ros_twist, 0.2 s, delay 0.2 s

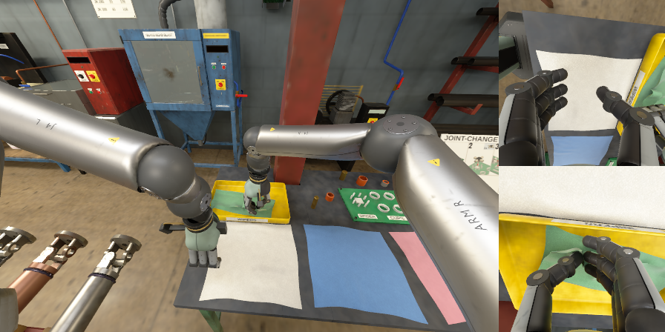R 564 23 36, 0 1 -100, -22 98 1, 0, tips 0 -7 143, 23 10 147, 0 9 145, -23 10 147. L 356 134 106, 10 -1 -100, 99 3 10, 40, tips 0 30 145, 23 -28 146, 0 -28 147, -23 -28 147. Base. Head 6 37. Camera 142 10 561, 79 8 -61, 10 -100 0

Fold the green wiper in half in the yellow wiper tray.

right_twist: {linear: {x: 0.006, y: -0.008, z: 0.075}, angular: {x: 0.01, y: -0.05, z: 0.44}}
right_gripper: {position: 0.000}
right_thumb: {thumb_x: 0.000, thumb_y: 0.000, thumb_z: 0.000}
right_index: {index_x: 0.000, index_y: 0.000, index_z: 0.000}
right_middle: {middle_x: 0.000, middle_y: 0.000, middle_z: 0.000}
right_ring: {ring_x: 0.000, ring_y: 0.000, ring_z: 0.000}
left_twist: {linear: {x: 0.000, y: 0.000, z: 0.000}, angular: {x: 0.00, y: 0.00, z: 0.00}}
left_gripper: {position: 0.040}
left_thumb: {thumb_x: 0.000, thumb_y: 0.000, thumb_z: 0.000}
left_index: {index_x: 0.000, index_y: 0.000, index_z: 0.000}
left_middle: {middle_x: 0.000, middle_y: 0.000, middle_z: 0.000}
left_ring: {ring_x: 0.000, ring_y: 0.000, ring_z: 0.000}
cmd_vel: {linear: {x: 0.000, y: 0.000}, angular: {z: 0.00}}
head: {pan: 0.00, tilt: 0.00}
